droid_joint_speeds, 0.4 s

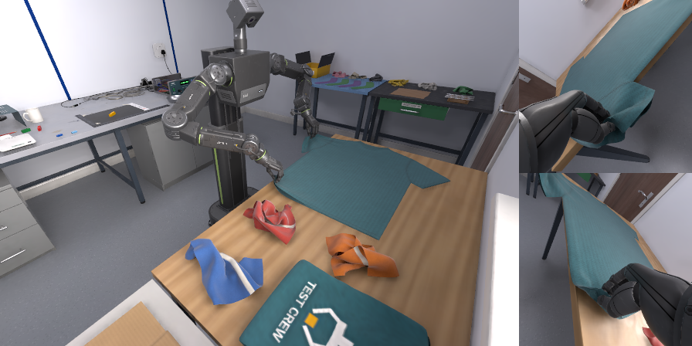R joints 28 67 -54 112 66 -40 -7, 443 -243 815, 0 0 -100, 70 71 0, 0, tips 15 39 102, 17 51 106, 4 48 105, -11 44 103, -23 45 92. L joints 16 75 -60 138 11 -57 70, 347 231 818, 0 0 -100, -98 17 0, 0, tips 16 -38 102, 19 -50 106, 6 -45 104, -11 -41 102, -23 -43 92. Torso joints 726. Base. Camera 975 -952 1412, -55 63 -54, 77 64 -3

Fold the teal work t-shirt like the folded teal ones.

[0.07, -0.02, 0.00, -0.02, 0.11, -0.12, -0.03, 1.00, 0.000, 0.000, 0.000, 0.000, 0.000, 0.000, 0.000, 0.000, 0.000, 0.000, 0.000, 0.000, 0.000, 0.000, 0.000, 0.19, 0.03, 0.09, 0.07, 0.39, -0.12, -0.16, 1.00, 0.000, 0.000, 0.000, 0.000, 0.000, 0.000, 0.000, 0.000, 0.000, 0.000, 0.000, 0.000, 0.000, 0.000, 0.000, 0.000, 0.000, 0.000, 0.000]
